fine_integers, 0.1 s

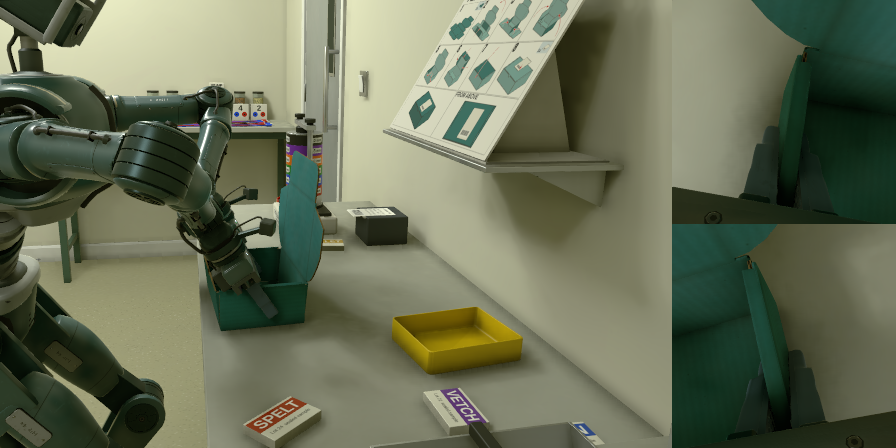R 417 -192 34, 55 2 -84, 2 -100 -1, 10. L 415 33 35, 55 2 -84, 3 -100 -1, 10. Base. Camera 289 -1225 464, 22 94 -26, 97 -23 2
41702,-19245,3416,-29983,-198,-8909,982,41494,3277,3455,-29945,-360,-8932,962,0,0,0

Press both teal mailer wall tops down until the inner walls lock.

41910,-19416,2739,-30005,-192,-9578,129,41751,3195,2639,-29969,-143,-9339,545,-13,5,0
